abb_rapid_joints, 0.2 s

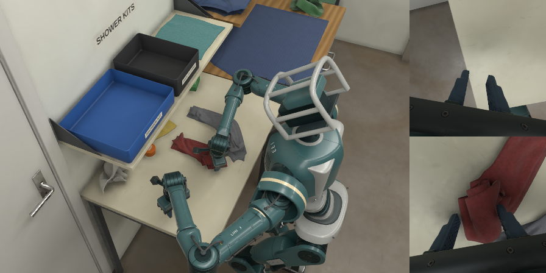R joints 86 13 -104 109 -108 94 58, 381 -43 806, 21 -26 -94, 60 -73 33, 63. L joints 99 70 -100 120 -90 83 -155, 398 289 890, 7 -3 -100, -42 -91 0, 30. Torso joints 320. Base. Camera -55 982 2255, 28 -59 -76, -91 -41 -1
T_ROB_R: MoveAbsJ [86.4,13.4,-103.9,109.4,-108.4,93.8,58.4], vmax, fine, tool0;
T_ROB_R: g_MoveTo 63.3;
T_ROB_L: MoveAbsJ [99.2,69.7,-100.0,120.2,-90.0,83.0,-154.8], vmax, fine, tool0;
T_ROB_L: g_MoveTo 30.3;
Set_torso [319.8];
Set_base [0.0,0.0,0.0];

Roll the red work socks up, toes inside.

T_ROB_R: MoveAbsJ [86.2,13.5,-104.1,109.2,-108.6,93.6,58.2], vmax, fine, tool0;
T_ROB_R: g_MoveTo 60.3;
Set_base [0.0,-0.1,0.0];
